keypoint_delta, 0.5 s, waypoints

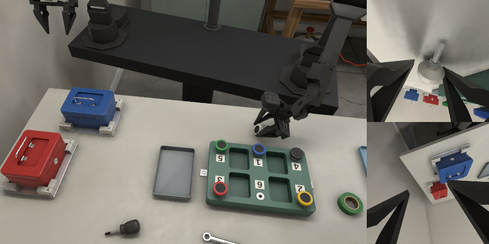R -413 515 795, -3 84 -55, 99 -5 -15, 66. L 269 728 556, -61 79 7, -5 4 -100, 47. Camera 748, 2 78 62, 100 -2 0

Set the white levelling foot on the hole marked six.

R500500500500500500500500500 L431477503637550492635551492
